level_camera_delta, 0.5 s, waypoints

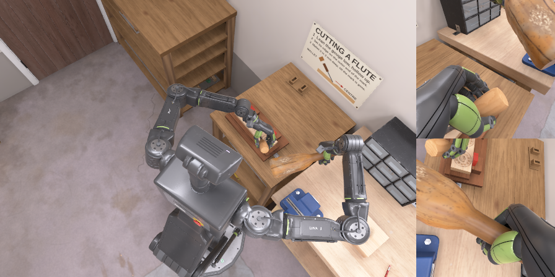R 456 1210 440, 2 91 -41, -17 41 90, 0, tips 15 49 120, 21 50 125, 5 36 118, -13 47 122, -27 48 108. L 232 1301 556, 1 84 -55, -100 -1 -4, 32, tips 10 -22 124, 21 -69 125, 4 -69 125, -12 -66 121, -28 -67 109. Base. Camera 2278, -2 91 42, 100 2 0

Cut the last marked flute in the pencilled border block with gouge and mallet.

R502490487500496504500t513535476i496465477m501499498l500501500 L500499500500500500485t505463487i500519494m500509496r500504499l500499500 B500500501
